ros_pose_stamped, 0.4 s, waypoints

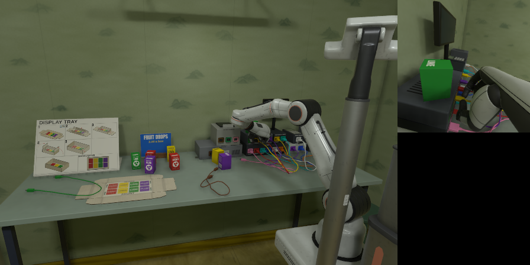R 767 -10 921, 43 -22 -87, -12 -97 19, 0, tips 25 51 154, 27 79 157, 9 64 89, -15 61 79, -32 59 72. Base. Camera -563 670 1391, 94 -21 -27, -21 -98 1
pose: {position: {x: 0.7672, y: -0.0098, z: 0.9208}, orientation: {x: 0.967, y: -0.037, z: 0.228, w: 0.106}}
gripper: {position: 0.0000}
thumb: {thumb_x: 0.0249, thumb_y: 0.0511, thumb_z: 0.1539}
index: {index_x: 0.0267, index_y: 0.0788, index_z: 0.1573}
middle: {middle_x: 0.0094, middle_y: 0.0638, middle_z: 0.0886}
ring: {ring_x: -0.0148, ring_y: 0.0615, ring_z: 0.0789}
little: {little_x: -0.0315, little_y: 0.0594, little_z: 0.0716}
base: {forward: 0.0000, left: 0.0000, turn_left: 0.000}

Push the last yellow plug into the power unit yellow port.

pose: {position: {x: 0.7764, y: -0.0097, z: 0.9208}, orientation: {x: 0.967, y: -0.037, z: 0.228, w: 0.106}}
thumb: {thumb_x: 0.0282, thumb_y: 0.0701, thumb_z: 0.1452}
index: {index_x: 0.0298, index_y: 0.0589, index_z: 0.1453}
middle: {middle_x: 0.0094, middle_y: 0.0644, middle_z: 0.0877}
ring: {ring_x: -0.0148, ring_y: 0.0625, ring_z: 0.0775}
little: {little_x: -0.0311, little_y: 0.0596, little_z: 0.0711}
base: {forward: -0.0005, left: 0.0000, turn_left: 0.000}
